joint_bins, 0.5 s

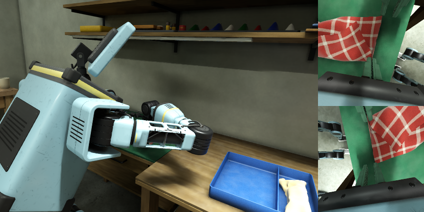R joints 110 40 -79 125 83 -87 -20, 416 -109 36, 4 17 -98, 97 23 8, 18. L joints 117 29 -92 128 67 -76 22, 405 24 22, 22 -26 -94, -97 -20 -17, 2. Torso joints 324. Base. Camera -281 -788 513, 73 63 -27, 66 -75 5

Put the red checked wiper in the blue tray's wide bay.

147 102 126 85 151 107 57 60 129 128 128 128 128 128 128 0 127 128 128 128
